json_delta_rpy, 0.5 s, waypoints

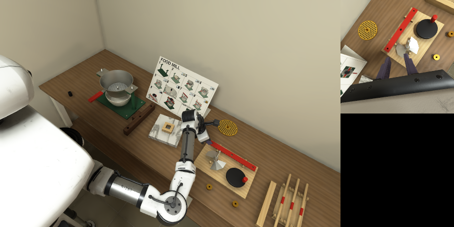R 748 -309 959, 38 -40 -84, -70 -71 2, 36. Base. Camera 159 -396 1786, 56 31 -77, 56 -82 8

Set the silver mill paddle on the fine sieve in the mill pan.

{"arm": {"position": {"x": 5.6, "y": -55.2, "z": -17.4}, "rotation": {"roll": -0.7, "pitch": -2.5, "yaw": -5.0}}}
